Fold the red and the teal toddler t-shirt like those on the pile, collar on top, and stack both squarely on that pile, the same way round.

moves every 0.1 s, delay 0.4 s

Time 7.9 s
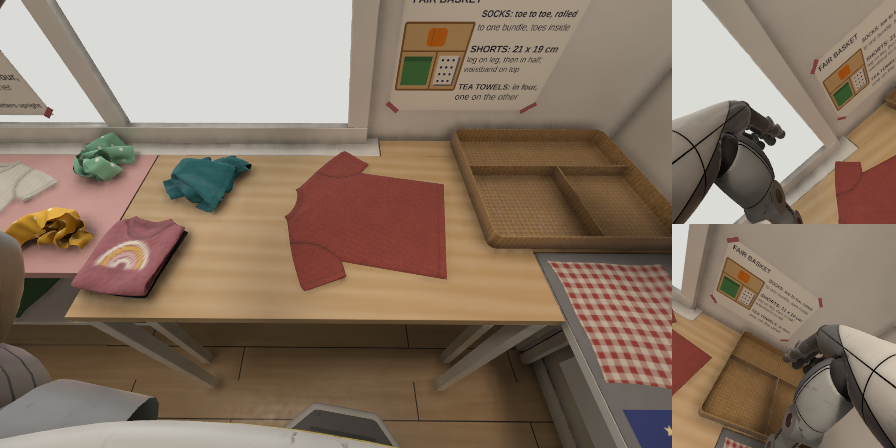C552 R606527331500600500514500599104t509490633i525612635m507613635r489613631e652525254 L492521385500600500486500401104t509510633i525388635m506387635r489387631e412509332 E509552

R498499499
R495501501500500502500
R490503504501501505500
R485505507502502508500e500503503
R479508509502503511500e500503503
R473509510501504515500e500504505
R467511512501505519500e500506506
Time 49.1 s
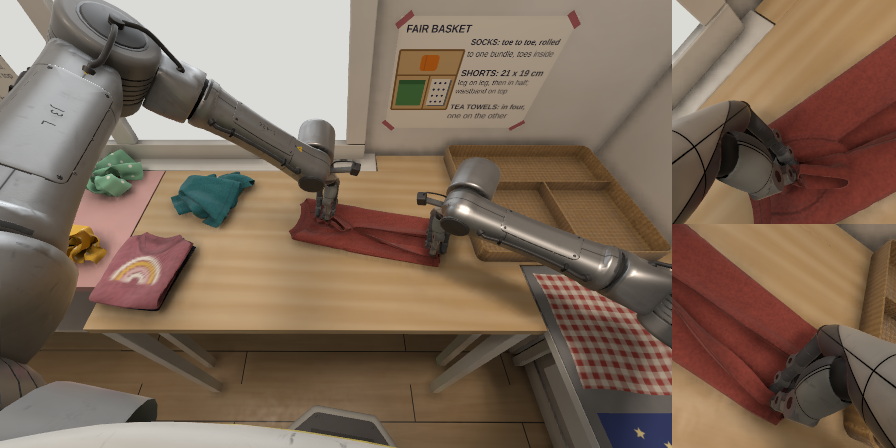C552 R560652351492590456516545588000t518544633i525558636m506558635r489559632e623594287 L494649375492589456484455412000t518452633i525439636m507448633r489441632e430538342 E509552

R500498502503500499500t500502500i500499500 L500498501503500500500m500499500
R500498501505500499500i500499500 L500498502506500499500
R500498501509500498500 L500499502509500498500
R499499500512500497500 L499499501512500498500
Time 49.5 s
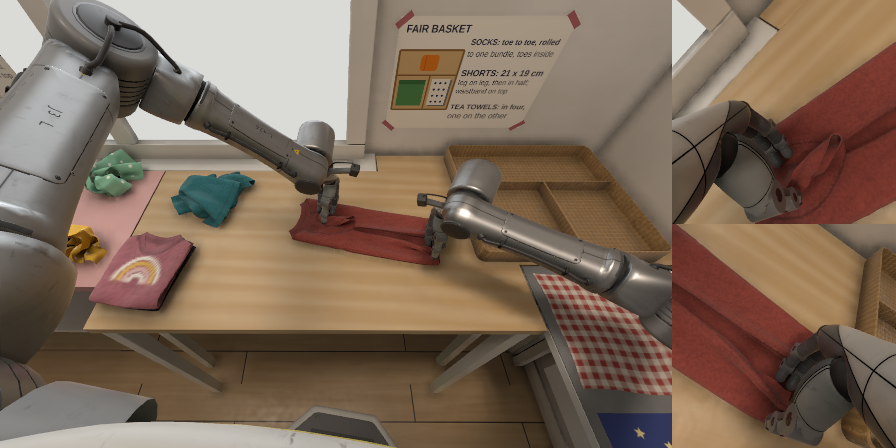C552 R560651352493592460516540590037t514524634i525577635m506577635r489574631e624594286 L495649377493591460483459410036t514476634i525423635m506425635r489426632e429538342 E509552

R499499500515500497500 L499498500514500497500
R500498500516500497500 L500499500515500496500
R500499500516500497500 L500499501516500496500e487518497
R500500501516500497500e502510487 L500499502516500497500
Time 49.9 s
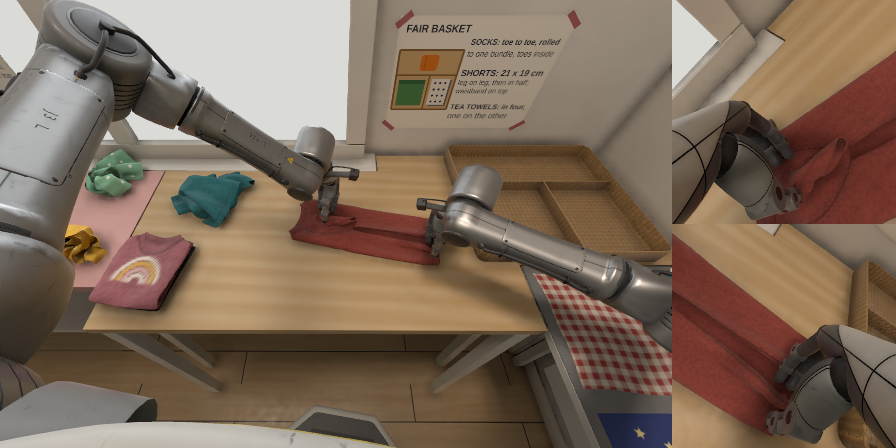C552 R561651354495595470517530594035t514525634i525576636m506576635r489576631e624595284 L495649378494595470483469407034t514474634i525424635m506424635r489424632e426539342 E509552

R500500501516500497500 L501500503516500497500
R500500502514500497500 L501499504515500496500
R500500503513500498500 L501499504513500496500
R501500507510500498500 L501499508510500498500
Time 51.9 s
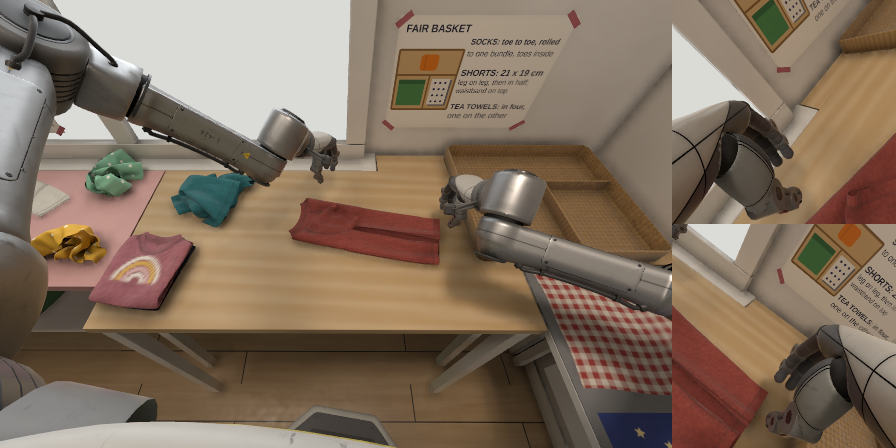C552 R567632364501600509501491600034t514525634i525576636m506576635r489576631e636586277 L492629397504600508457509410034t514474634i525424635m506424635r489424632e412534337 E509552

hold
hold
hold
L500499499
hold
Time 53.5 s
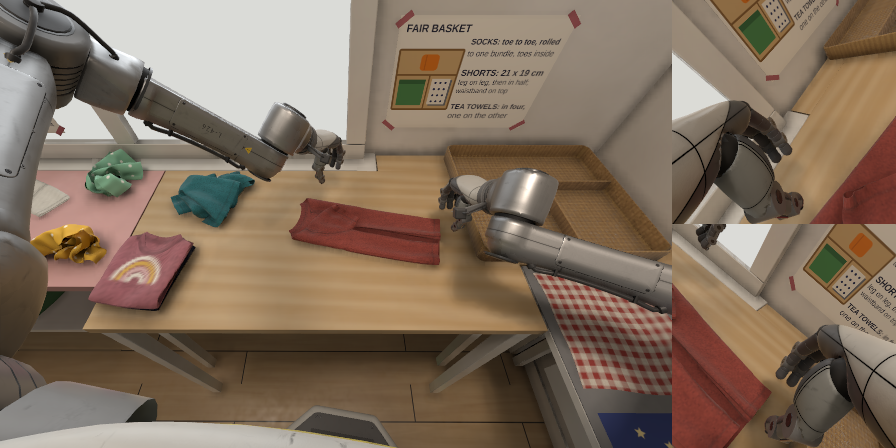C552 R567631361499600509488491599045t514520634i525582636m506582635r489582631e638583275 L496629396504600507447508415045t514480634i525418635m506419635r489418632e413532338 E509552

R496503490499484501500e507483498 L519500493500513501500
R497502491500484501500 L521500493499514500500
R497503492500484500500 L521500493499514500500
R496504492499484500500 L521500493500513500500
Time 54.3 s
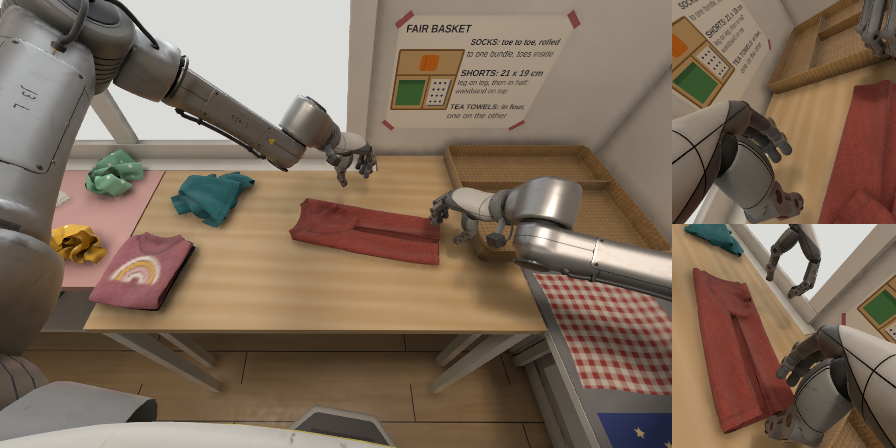C552 R564634353496600507443492582045t514520634i525582636m506582635r489582631e645573270 L513630392504600503417505444046t514480634i525418635m506418635r489418632e426530341 E509552

R496504497500484500500 L524501491500513500500
R496504498500484500500 L524501491500513500500
R496504499500486500500 L526502491500513501500
R495503499499488500500 L529504489500513501500e536509499
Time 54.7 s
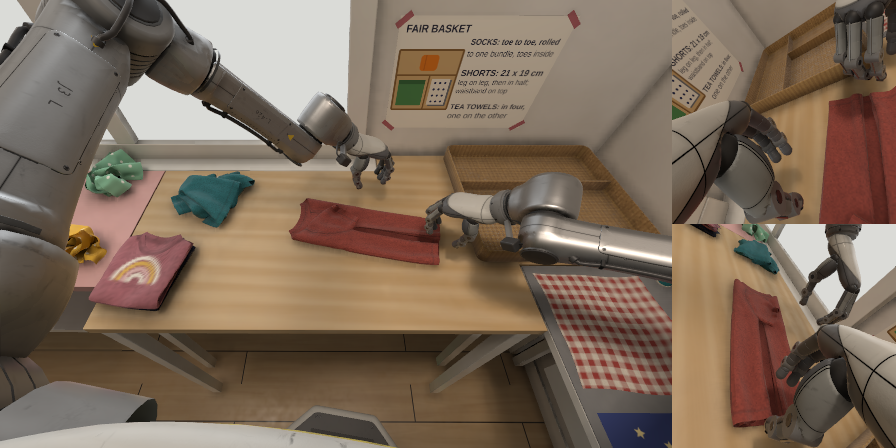C552 R562637350495600505424493565045t514520634i525582636m506582635r489582631e646565272 L524631388504600501407504463046t514480634i525418635m506418635r489418632e437528342 E509552

R495504499499489500500 L535508487500512501500e538516498
R494505499500489500500 L538512486500512501500
R494506500500490500500 L540515485500512501500
R494506500500490499500 L539517485500512501500e541530491
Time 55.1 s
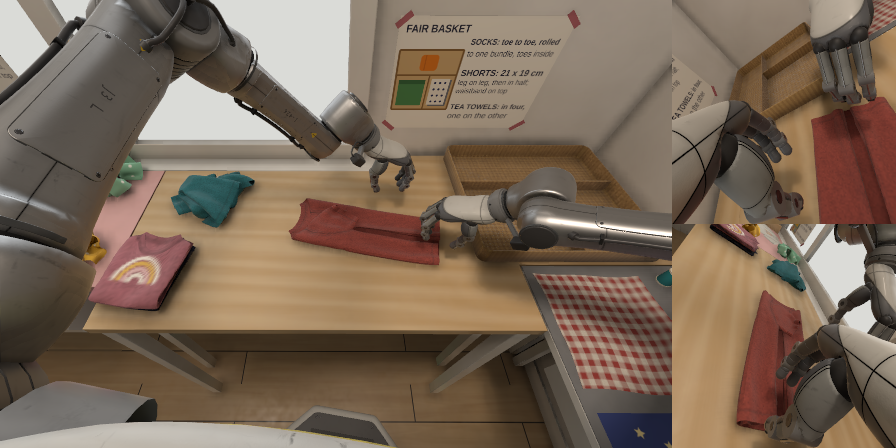C552 R561639350494600504412493546045t514520634i525582636m506582635r489582631e644558278 L536632385503600501402503482046t514480634i525418635m506418635r489418632e450528342 E509552

R494507499500490499500e494505508 L534519487500512501500e535539491
R495508499500491500500e491508511 L526519489500511501500e527541490
R496510500499492500500 L514518493501509501500e518539492
R497512500499494499500 L506517496501507500500e510536493
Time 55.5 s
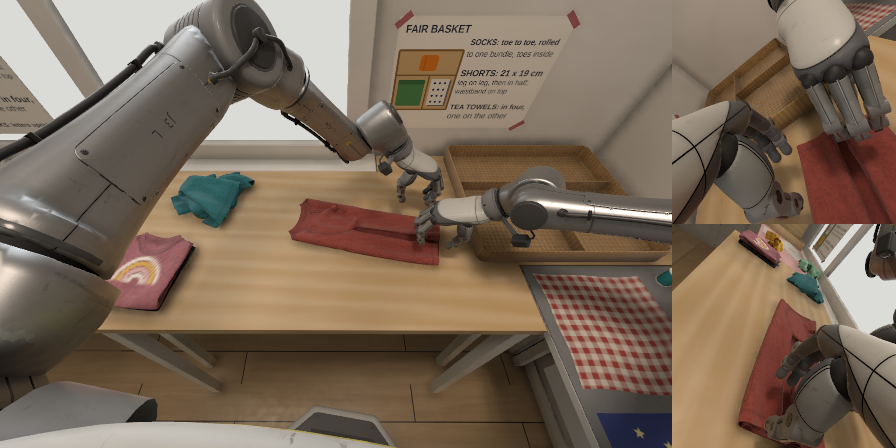C552 R559642350493600503406492532045t514520634i525582636m506582635r489582631e641556283 L553638379500600500400500501046t514480634i525418635m506418635r489418632e468535341 E509552

R498515499 L501517498500503500500e506535494
R499516498 L499516498e502530494
R500514499 L498513498e501525495
R499511499501500500500 L498510498
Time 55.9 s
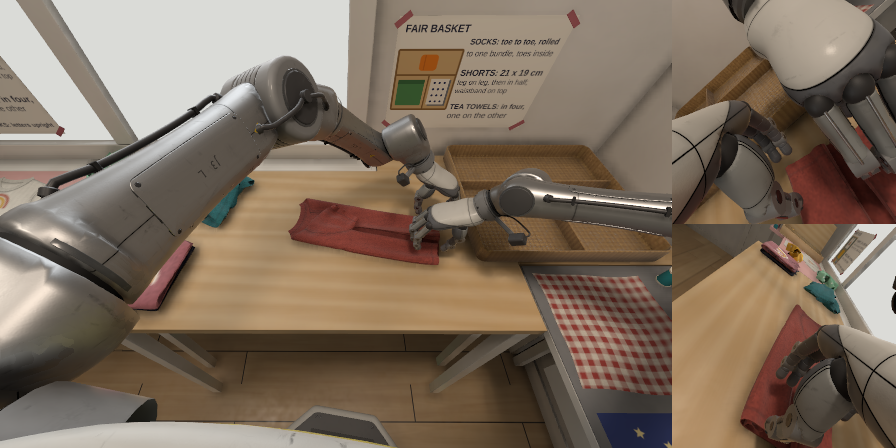C552 R557646350493600501402493519045t514520634i525582636m506582635r489582631e637559287 L562646376498600500401498517046t514480634i525418635m506418635r489418632e479550337 E509552

R498508499 L498507499
R499505499 L498505499
R499503499 L498503498e502516497
L498502498
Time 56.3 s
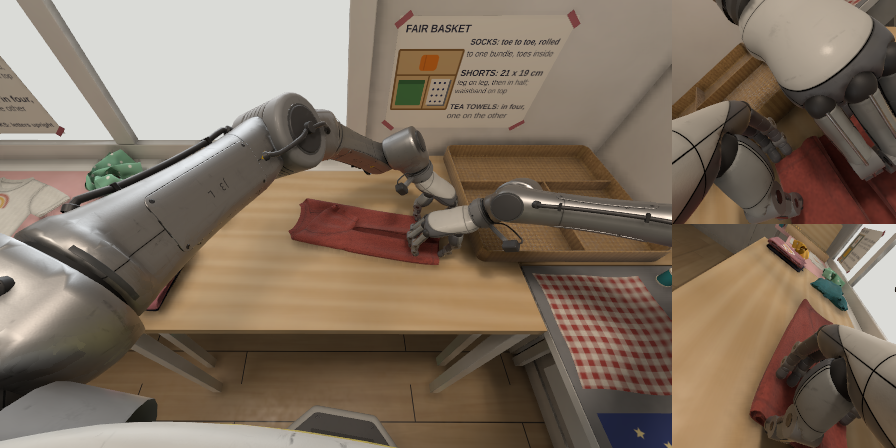C552 R558653350493600501402493518045t514520634i525582636m506582635r489582631e636563288 L563653376498600500402498518046t514480634i525418635m506418635r489418632e480561335 E509552

Rt500499500
R499502499
hold
hold
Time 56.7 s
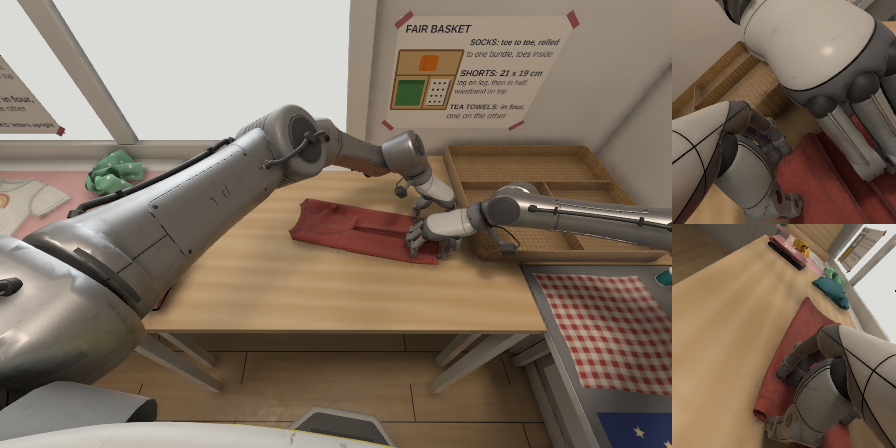C552 R558655351493600502402493518045t514520634i525582636m506582635r489582631e635565289 L563655376498600500402498518046t513480634i525419635m506419635r489418632e480565335 E509552

R498502499t500502500i500497500m500497500r500497500 L497502499t501497500i500502500m500502500r500504500
R497502499t501504500i500495500m500495500r500495500 Lt501494500i500504500m500505500r500506500
R497502499i500495500m500495500r500495500 L496502499
R496502499i500494500m500495500r500495500 L496502498i500504500m500504500r500506500e498510498
R496502499t501504500i500494500m500495500r500495500 L496502498t501496500i500504500m500504500r500506500
R497502499i500494500m500495500r500495500 L496502499t501496500i500504500m500504500r500506500
R497502499t501504500i500494500m500495500r500495500 L496502498t501496500i500504500m500504500r500506500
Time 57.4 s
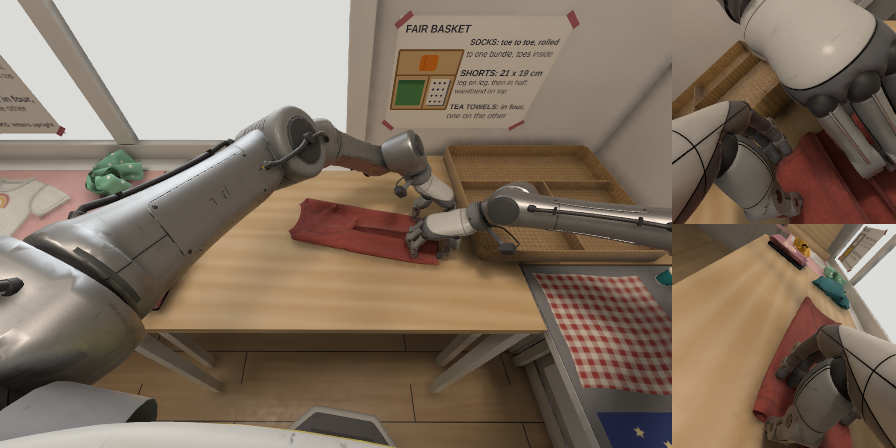C552 R557655351494600502402493518043t514520634i525580636m506579635r489580631e635565289 L563655376498600500402498518043t514479634i525420635m506421635r489422632e480565335 E509552

R497502499i500493500m500495500r500495500 L496502498t501496500i500504500m500504500r500506500
R497502499t501504501i500493500m500495500r500495500 L496502499t501496500i500504500m500504500r500506500
R497502499t501504500i500493499m500495500r500495500 L496502498t501496500i500504500m500504500r500506500
R497502499t501504500i500492499m500495500r500495500 L496502498t501496500i500504500m500504500r500506500
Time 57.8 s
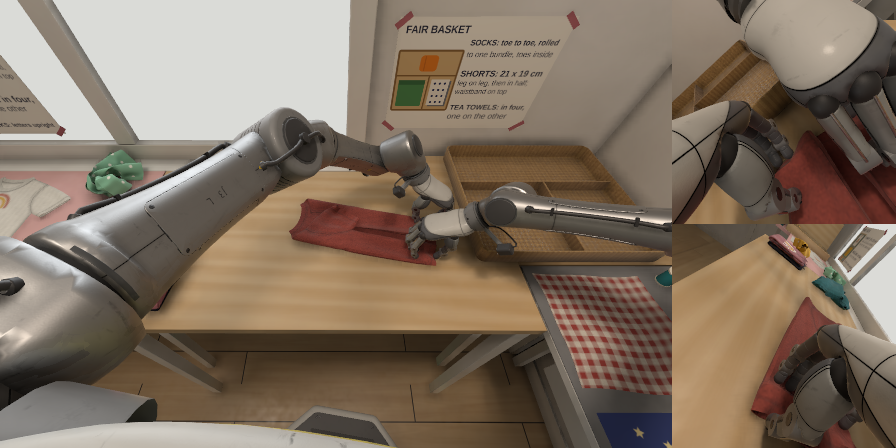C552 R556655351493600502402493518034t514524634i525574636m506574635r489573631e635565290 L562655376498600500402498518033t514475634i525425635m506426635r489429632e479566335 E509552

R497502499t501506500i500493499m500495500r500495500 L496502498t501496500i500504500m500504500r500506500
R497502499i499494500m500495500r500495500 L496502498t501496500i500504500m500504500r500506499
R497502499t501505500i499494500m500495500r500495500 L496502498t501496500i500504500m500504500r500506499
Rt501506500i500494500m500495500r500495500 Li500504500m500504500r500506500
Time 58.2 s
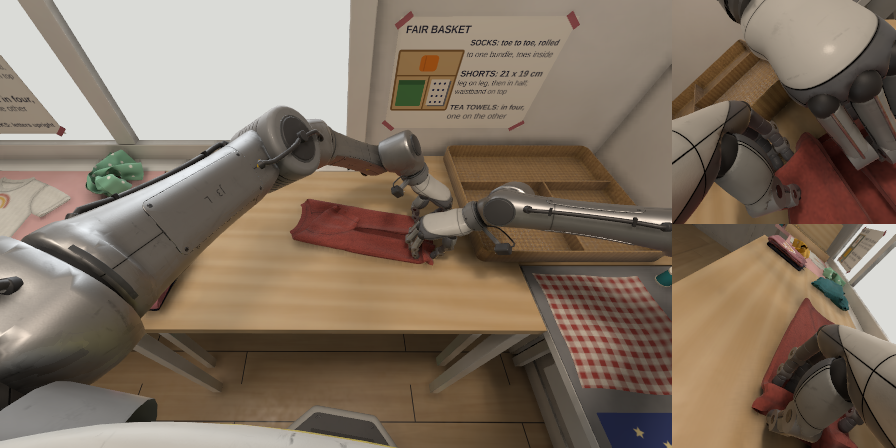C552 R555655351493600502402493518024t515528634i525567636m506568635r489567631e635565290 L561655377498600500402498518024t515471634i525430635m506431635r489436632e478566336 E509552

R498502499t501506500i500493500m500495500r500494500 L497502498t501497500i500504500m500504500
R497503499t501506500i500492499m500494500r500494500 L496502498t501496500i500504500m500504500r500503500
R497503499t501508499i499493498m500494499r500494500 Li500505500m500505500
Rt501504499m500494499 L497502498t501496501i500505500m500505500
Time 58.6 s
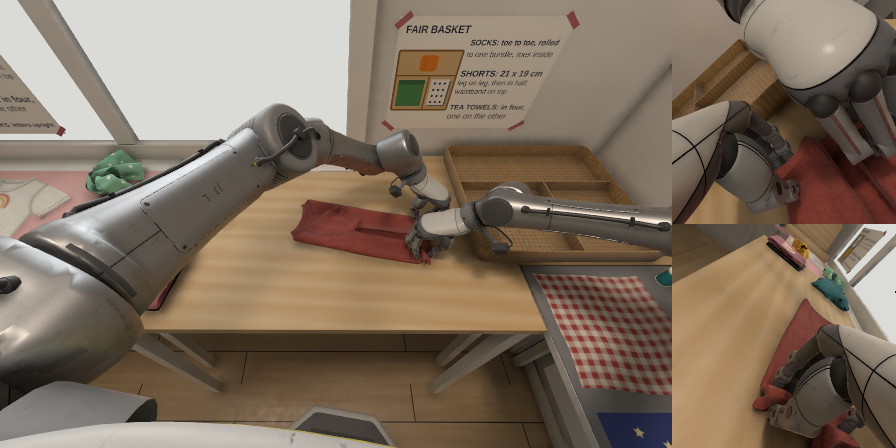C552 R554655351493600502402493518013t515532635i525561636m506562636r489561632e634566290 L560655377498600500402498518015t516466634i525434635m506436635r489444631e477566336 E509552

Rt501507498m500498499r500497499 Lt501495501i500506500m500506500
Rt503523493i497490496m500494497 Lt501494500i499507499m500506499
Rt505539484i495482491m499490494 Lt500498499i499508499m500508499
Rt507550475i493475487m499487493 Lt502488496i498508497m500505497
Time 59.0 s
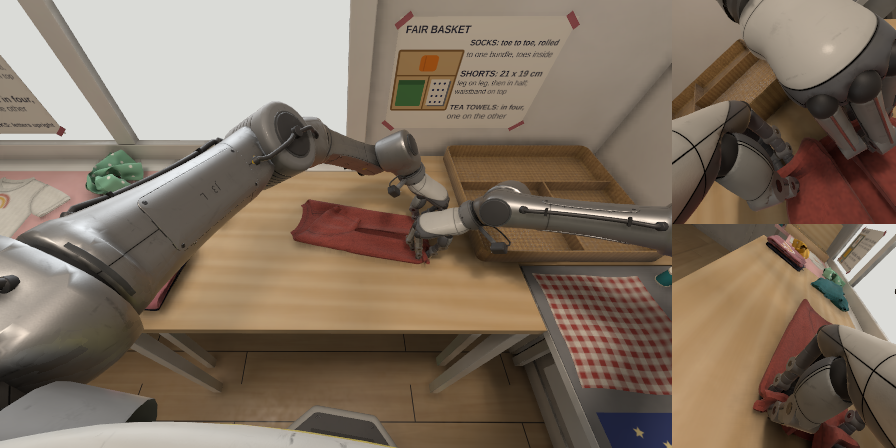C552 R553655351493600502402493518006t516533636i525554636m506557636r489554632e634566291 L559655377498600500402498518009t516464634i525438636m506439636r489448631e476565337 E509552

Rt507549475 Lt504470489i496516493m499510495
Rt507547475 L497503499t506455479i494523488m499513492
Rt507549474i492475486m496486492 Lt507451474i494526486m499516491
Rt507549474 Lt507453474
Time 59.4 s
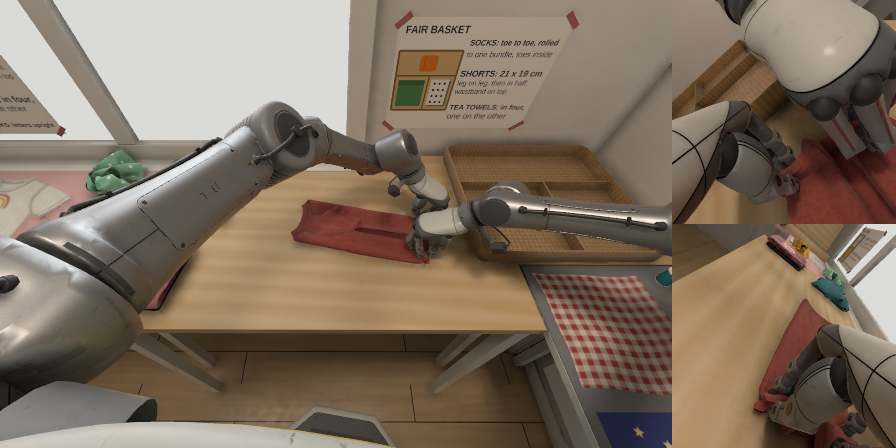C552 R553655352493600502402493518004t516534635i525553635m507556635r489552631e633566291 L559655377498600500402498518006t516464636i526441637m507442637r489449631e476565337 E509552

Rt507549474 Lt507454474
Rt507549474m496485492 Lt507454474m504515492
Rt507549474 Lt507455475
Rt507549474 Lt506455475
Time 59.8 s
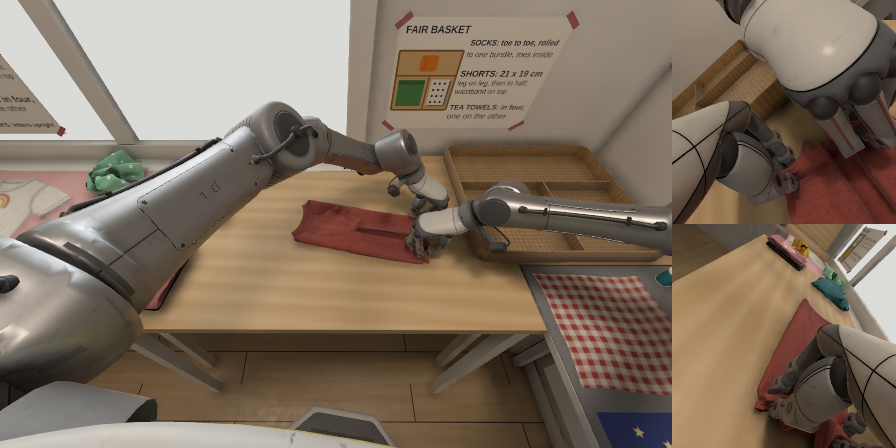C552 R553655352493600502402493518002t516535635i525552635m510556635r489552631e634566291 L559655377498600500402498518003t517461635i526443636m506442637r489449631e476565337 E509552

Rt507548474 Lt506455475
Rt507548474 Lt506455475
Rt507548474 Lt506455475
Rt507548474 Lt506455475
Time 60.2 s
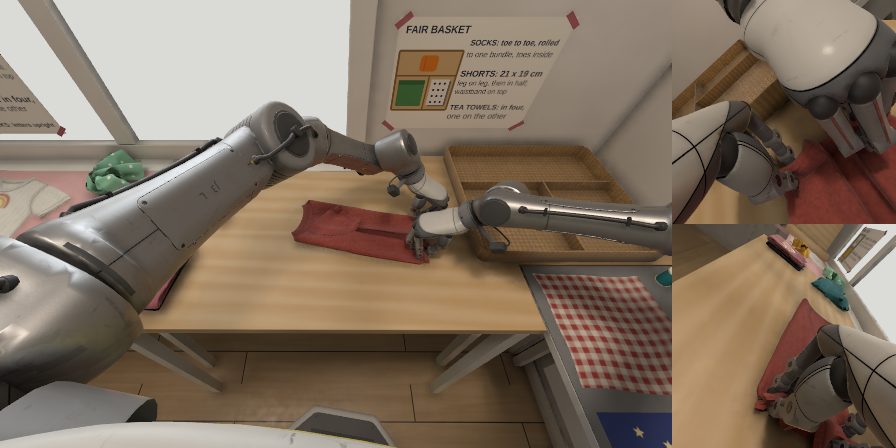C552 R553655352493600502402493518002t516536635i526553635m504556635r489552631e634566291 L559655377498600500402498518002t517460635i526442636m501443636r489450631e476565337 E509552

Rt507548474 Lt506455475
Rt507548474 Lt506455475
R499502498t507548474 Lt506455475
R498498499499500499500t507548474 L497498499500500499500t506455475
R496493499499500497500t507548474 L495493499500500498500t506455475
R492485500499500496500t507548474 L492485500499500497500t506455475
R489477501499500494500t507548474 L488477500499500497500t506455475
R486474500499500494500t507548474e492480514 L485473501499500497500t506455475
R484473501499500494500t507548474 L484473502499500496500t506455475
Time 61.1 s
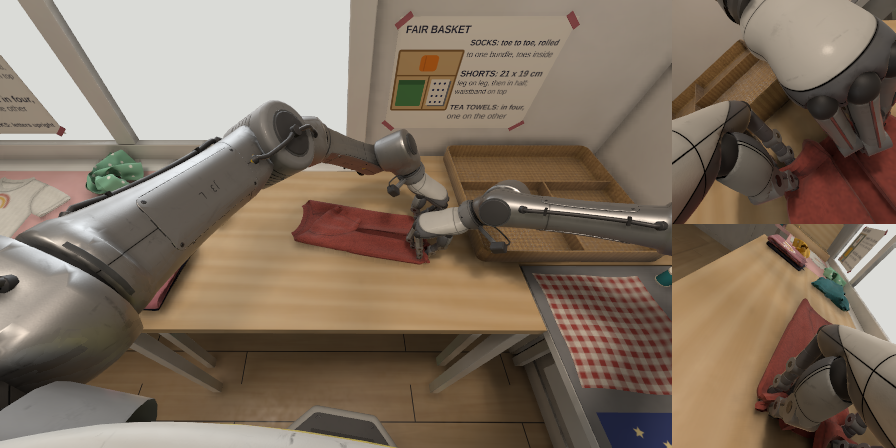C552 R553655352494600501402494518002t516536635i526553635m503555635r489551631e633565291 L559655377498600500402498518002t517460635i526442636m501443636r489450631e475564337 E509552

R483473503499500495500t507548474 L483474502499500496500t506455475
R481475503499500497500t507548474 L481474503499500497500t506455475
R479476503500500497500t507548474 L479476504499500497500t506455475
R478477503500500497500t507548474 L478477504499500497500t506455475
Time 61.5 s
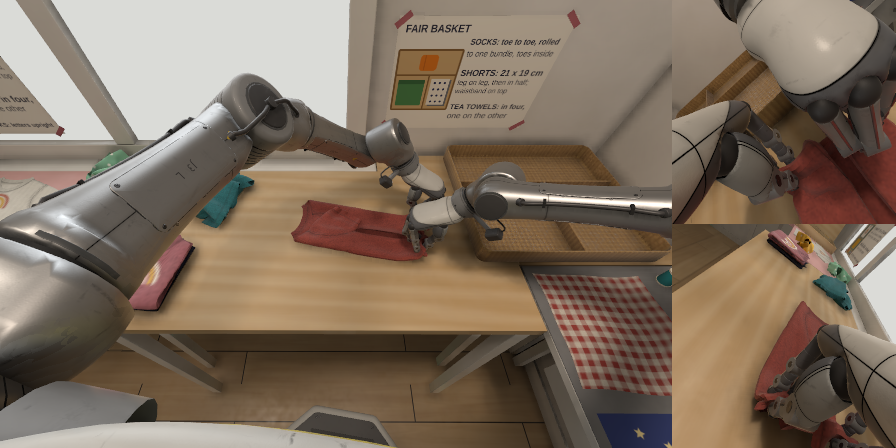C552 R549646352501600500402501518002t516536635i526553635m503555635r489551631e631558295 L555646377502600499402502518002t517460635i526441636m501443636r489450631e467556340 E509552

R476479504499500497500t507548474m502486493 L476479504499501497500t506455475
R475482504499500496500t507548474 L475482504499501497500t506455475
R474484504499500496500t507548474 L474484505499500496500t506455475
R472485504500500496500t507548474m496485492e475489520 L472485505499500495500t506455475
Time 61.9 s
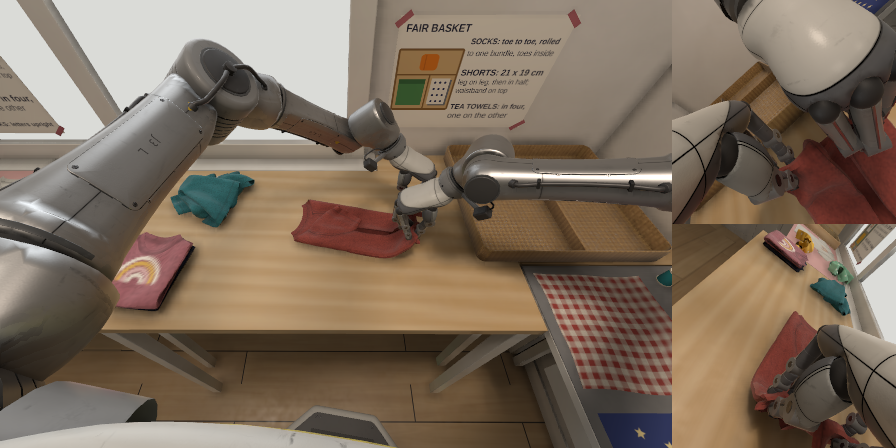C552 R542635353507600499402507518001t516536635i526553635m503555635r489551631e627551300 L548635379508600499402508518002t517460635i526441636m501443636r489450631e456548343 E509552

R470487505500500495500t507548474 L471488505498500495500t506455475
R470490505499500495500t507548474i491475486 L470490506498500495500t506456475
R470494505499500495500t507548474 L469494506498500495500t506456475
R470498505499500495500t507548474 L470499505499500495500t506456475
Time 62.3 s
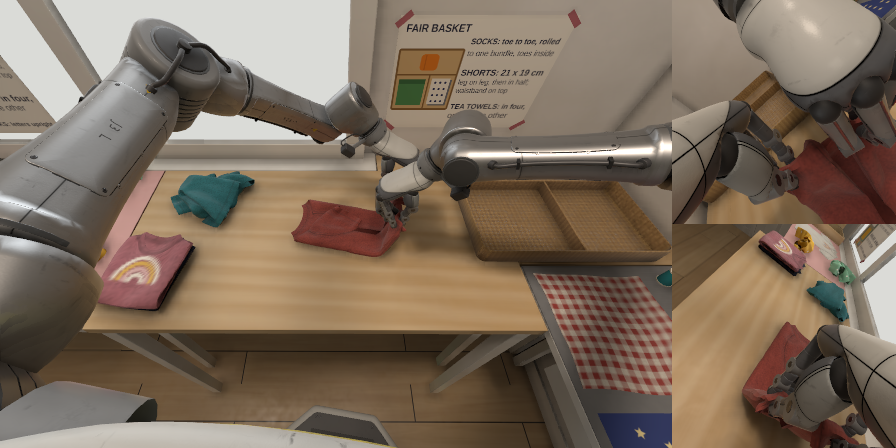C552 R532627355513599497402513518001t516537635i526552635m510555636r489551631e620547307 L538627381513599498403513519002t517460635i526441637m501443636r489450631e444544344 E509552

R470502505499500495500t507548474 L470503505499500495500t506456475
R470506505500500494500t507548474 L470506506499500495500t506456475
R470509505500500494500t507548474 L471509506498500494500t506456475
R472510504500500494500t507548474 L472511505498500494500t506456475
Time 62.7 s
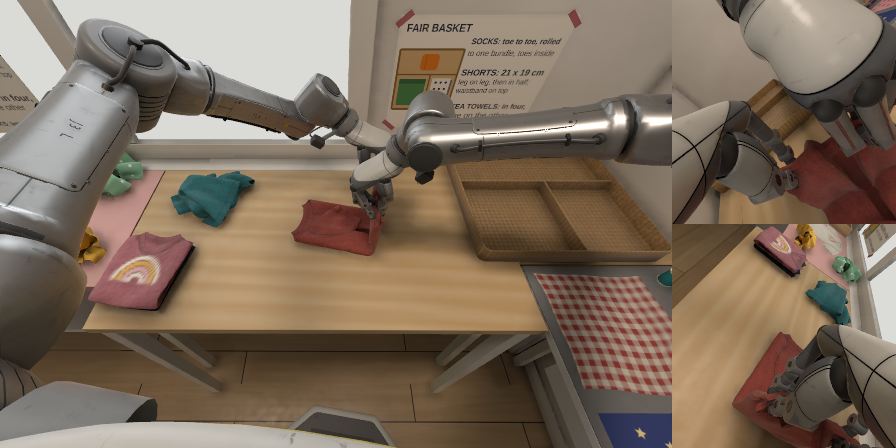C552 R520623358520598496404520517001t516537635i526553635m508556636r489551631e607543315 L525623384520598496404521518002t517459634i526441637m501443636r489450631e431544342 E509552

R474512504500500495500t507548474e462504511 L473512504499500495500t506456475
R475513504500500496500t507548474e463506509 L475514504499500496500t506456475
R477515504500500496500t507548474 L478516504499500496500t506456475
R479519503500500496500t507548474m498484492 L479520503499500496500t506456475
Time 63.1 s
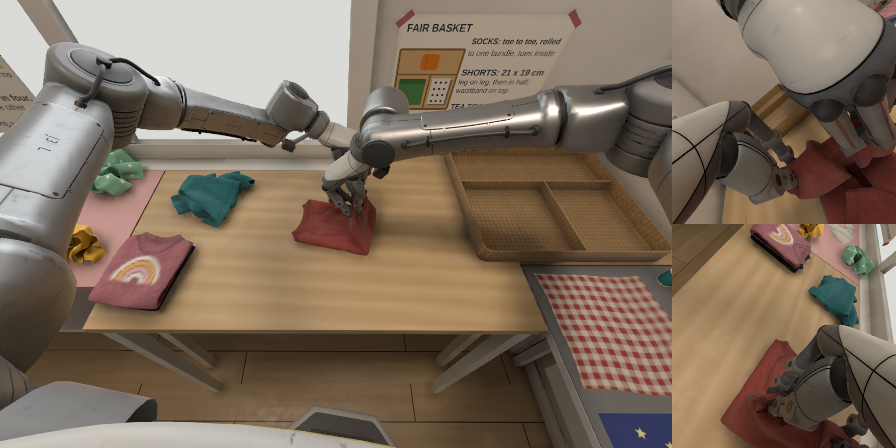C552 R507625360528596495406529517001t516537635i526553635m508556636r489551631e592544322 L513625386529596494406529518001t517459634i526441637m501443636r489450631e420550340 E509552

R482521503500500496500t507548474 L481521503500500496500t506456475
R484520502500500496500t507548474 L484520503500500496500t506456475
R488517501500500497500t507547474 L488516501499500497500t506456475
R492512500t507548474 L493511500t506456475
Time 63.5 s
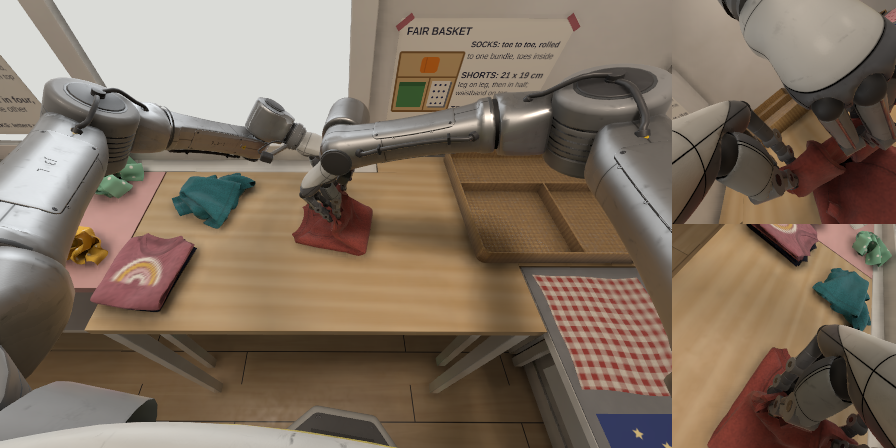C552 R496633363536593493408536517000t516537635i526553635m508555636r489551631e576548326 L502633389536593493408536517001t517459634i526440637m501443636r489450631e415560337 E509552

R497506499t507548474 L497506499500499500500t506456475
R501501499501500500500t507548474 Lt506456475
Rt507548474 Lt506456475
Rt507547474 Lt506456475
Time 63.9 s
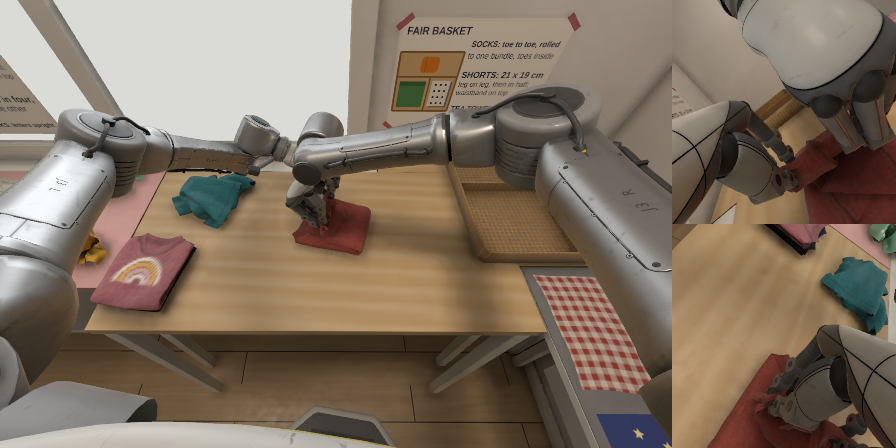C552 R489642364541591492411542516000t516537635i526553635m504554636r489551631e564554327 L495642390541591492411542517001t517459634i526440637m501443636r489450631e414569335 E509552

Rt507547474 Lt506456475
Rt507548474 Lt506456475
Rt507548474 L501498499t506456475
R502499499t507548474 L502498499t506456475
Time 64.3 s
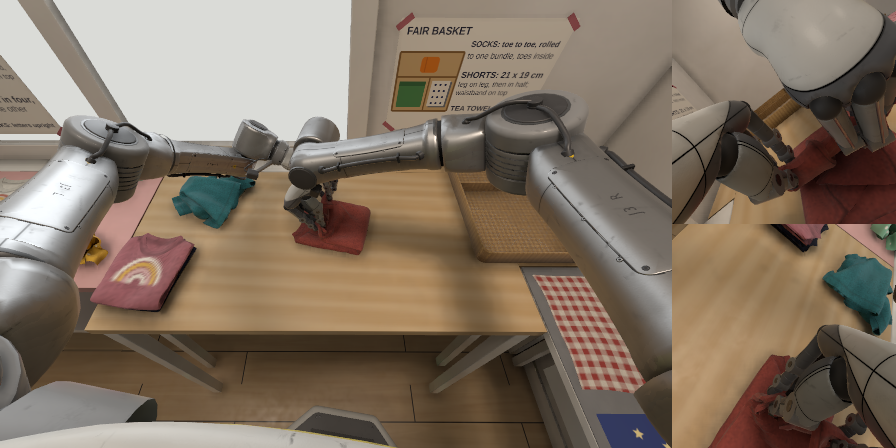C552 R488643364542591492411542517000t516537635i526553635m504554636r489551631e562556327 L493644390541591492411542516001t517459634i526440637m501443636r489450631e414570335 E509552

Rt507548474 Lt506456475
Rt507548474 Lt506456475
Rt507547474 Lt506456475
Rt507547474 Lt506456475
Rt507548474 Lt506456475
Rt507548474 Lt506456475
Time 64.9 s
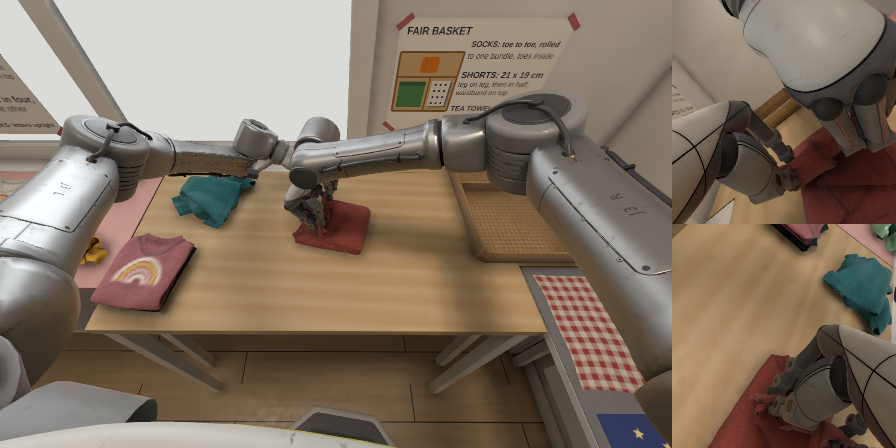C552 R488643364541591493411542517000t516537635i526553635m504554636r489551631e563556327 L494644390541591492411542516001t517459634i526440637m501443636r489450631e414570335 E509552

Rt507548474 Lt506456475
Rt507547474 Lt506456475
Rt507547474 Lt506456475
R504499497t507548474 L503499497t506456475
R507499496t507548474 L506499496t506456475
R510499495t507548474 L508499495t506456475
R512499494t507547474 L510498495t506456475
R511499495t507547474 L509498495t506456475
R508500496t507548474 L507499496500500499500t506456475
R503503497499500499500t507548474 L502502497t506456475
R498506498499500497500t507548474 L498507498500500498500t506456475
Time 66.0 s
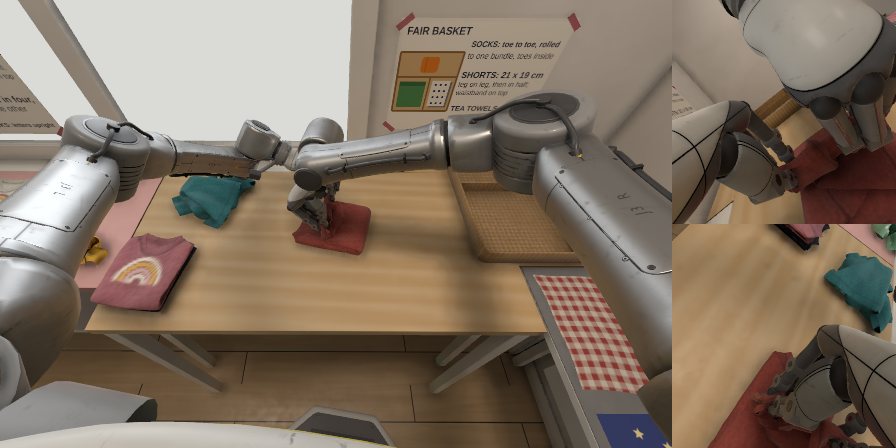C552 R491643364541591493411542517000t516537635i526553635m504554636r489551631e565555326 L496644389541591492411542516001t517459634i526440637m501443636r489450631e414570335 E509552

R495509499t507547474 L495510499500500497500t506456475
R494511500500500498500t507547474 L494511499499500497500t506456475
R494509500500500498500t507548474 L494509500t506456475
R494507500500500498500t507548474 L494507500500500499500t506456475
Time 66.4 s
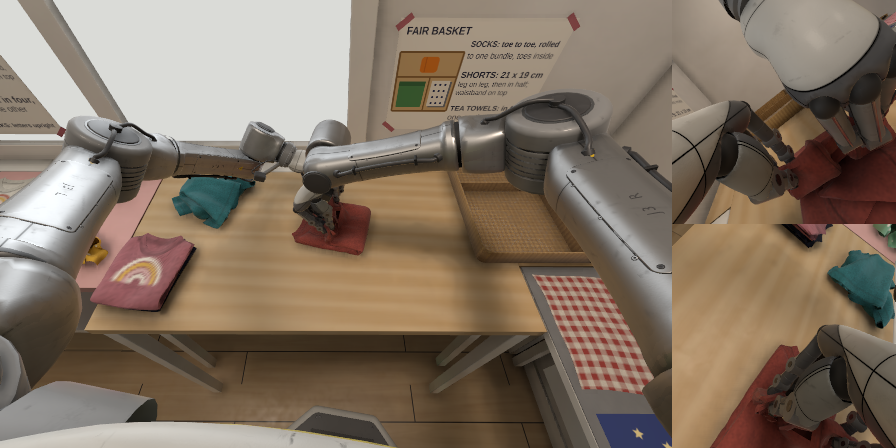C552 R493644362542591492411542516000t516537635i526553635m504554636r489551631e568555326 L498644388542590492411543516001t517459634i526440637m501443636r489450631e414571335 E509552

R494504499t507548474 L494504500t506456475
R496502499t507548474 L495502499t506456475
R498501499t507548474 L498500499t506457475
Rt507548474 L500499499500500500500t506457475
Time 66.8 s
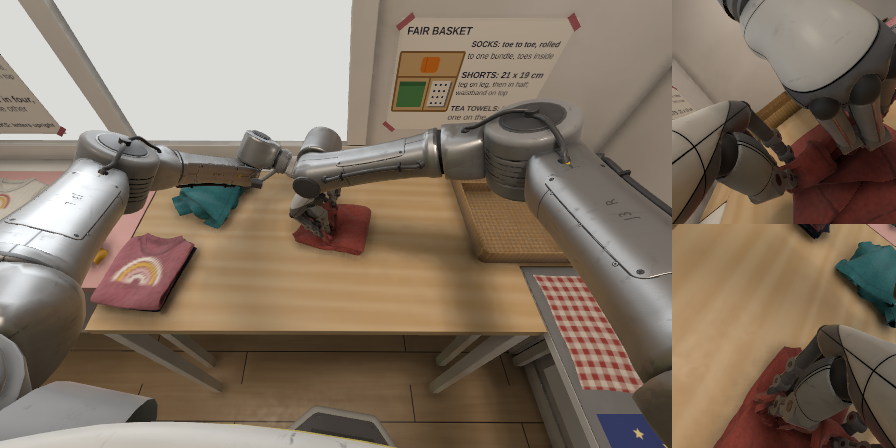C552 R491649363545589491413546516000t516537635i526553635m504554636r489551631e562558326 L496649389545589491413546516001t517459634i526440637m501442637r489450631e416576333 E509552

Rt507548474 Lt506457475
Rt507548474 L501499498t506457475
Rt507548474 Lt506457475
Rt507548474 Lt506457475
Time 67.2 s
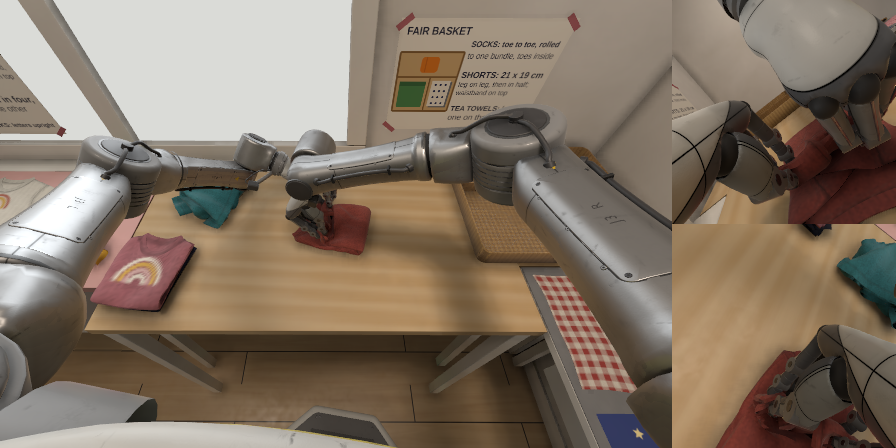C552 R489650363546588491413547516000t516537635i526553635m504554636r489551631e559560326 L493650389546588491413547516001t517459634i526440637m501442637r489450631e416577333 E509552

R500499499t507548474 L500499499t506457475
R498498499t507548474 L498499499t506457475
R496498499t507548474 L496498499t506457475
R495498500t507548474 L494498500t506457475
R493498500t507548474 L493498500t506457475
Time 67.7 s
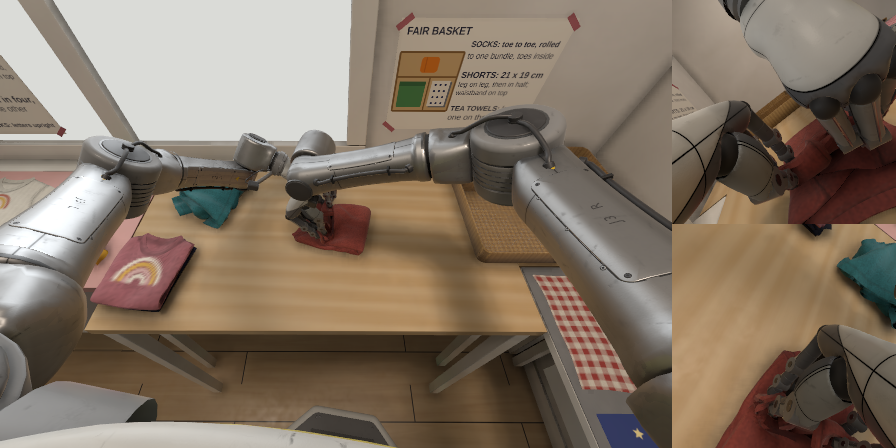C552 R489650363546588492413547516000t516537635i526553635m504554636r489551631e559560326 L493650389546588491413547516001t517458634i526440637m501442637r489450631e416578333 E509552

R492498500t507548474 L492498501t506457475
R493499500t507548474 L492498501t506457475
R495499500t507548474 L494498500t506457475
R497499500t507548474 L497498499t506457475
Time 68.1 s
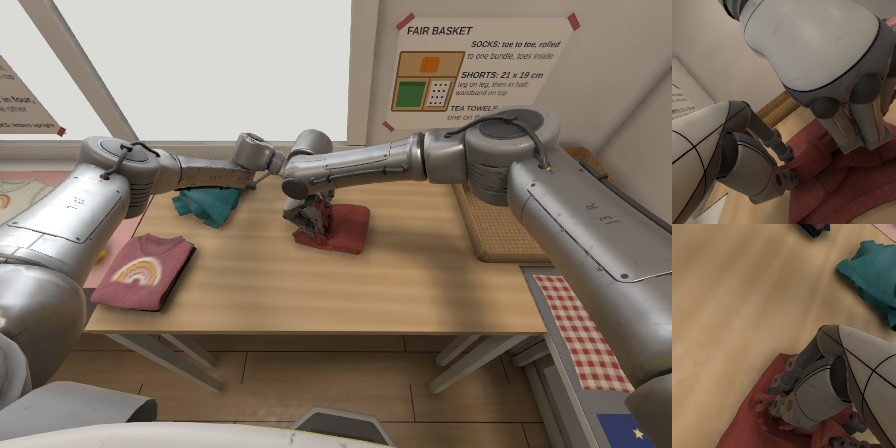C552 R487650364546588491413547516000t516537635i526553635m504554636r489551631e557560326 L492650390546588491413547516001t517458634i526440637m501442637r489450631e415577333 E509552

Rt507548474 Lt506457475
Rt507548474 Lt506457475
Rt507548474 Lt506457475
Rt507548474 Lt506457475
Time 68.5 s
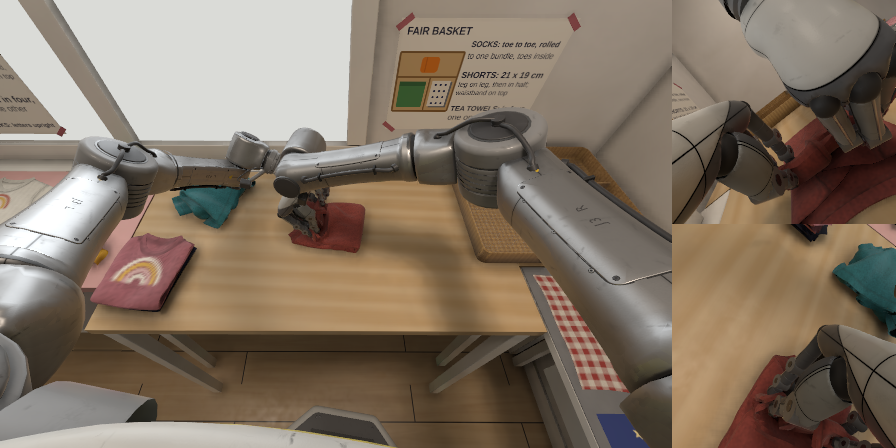C552 R484650364546588491413547516000t516537635i526553635m504554636r489551631e554561325 L488650391546588491413547516001t517458634i526440637m501442637r489450631e415577333 E509552

Rt507548474 Lt506457475
Rt507547474 Lt506457476
Rt505540480i494481490m501491494r500504501 Lt504465482i495523489m504512493r500495501
Rt501516493i498501498m502507498r500509500 L500499498t500488494i498503497m505498498r500486502
R500498499500500501500t498492499i500521502m502517500r500522501 L499499499500500501500t498512500i500487499m504484499r499477501
R499498499501500502500t497483500i501523500m501521501r500523500 L499498499501500502500t497520500i501483498m503481499r500480500
R498499499501500502500t496479500i499522498m501520500r500516500 L499498498501500502500t496523501i500482499m502482499r500489499
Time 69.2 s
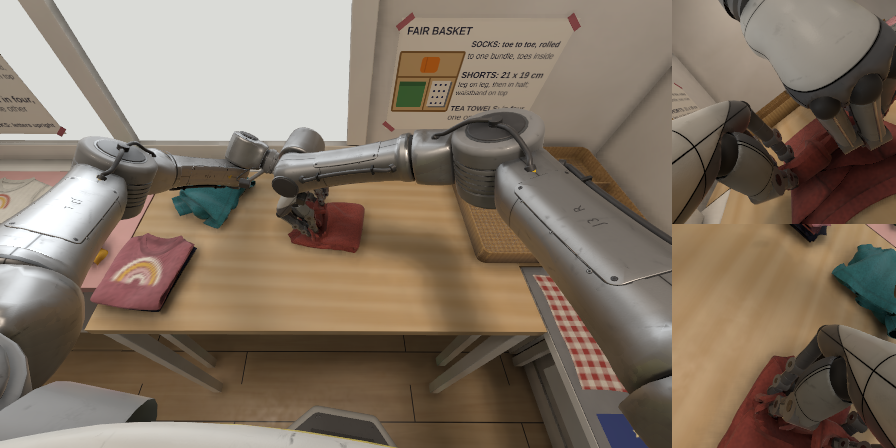C552 R483650365546588492413547516000t516537635i526553635m504554636r489551631e553561325 L488650391546588491413547516001t517458634i526440637m501442637r489450631e414577332 E509552

R498499499500500502500t498488500i499510498m500510499r500508499 L498499498500500502500t498512500i500491499m501492499r501492499
R498499499500500502500t500497500i499502500m500503500r500503500 L498499498500500502500t500503500i500498500m500498500
R498499499501500502500e497500500 L498498499501500503500r500496500
R497498499501500504500 L497498499501500504500
